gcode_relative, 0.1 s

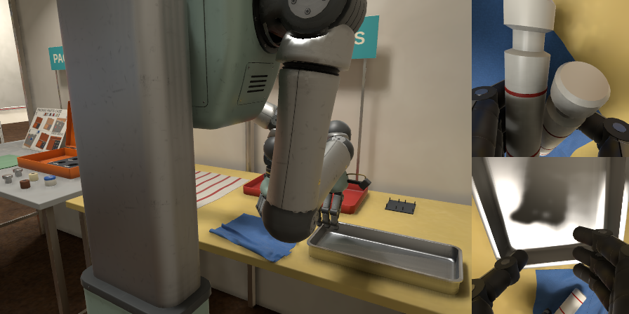R 406 -169 883, 0 0 -100, -100 3 0, 47, tips 0 -33 145, 23 32 146, 0 32 146, -23 32 147. L 423 15 826, -1 2 -100, 66 -75 -2, 8, tips 0 12 140, 23 -13 144, 0 -13 144, -23 -14 144. Base. Camera -464 -425 1281, 81 53 -24, 54 -84 -2

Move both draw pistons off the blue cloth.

T1 G91 G1 X0.0 Y0.0 Z0.0 A0.0 B0.0 C0.0 S47.9
T2 G91 G1 X0.1 Y0.0 Z2.1 A0.0 B0.0 C0.0 S0.0
T2 M100 (thumb) 0.0 -1.3 -0.4
T2 M100 (index) 0.0 1.4 -0.3
T2 M100 (middle) 0.0 1.3 -0.3
T2 M100 (ring) 0.0 1.0 -0.4
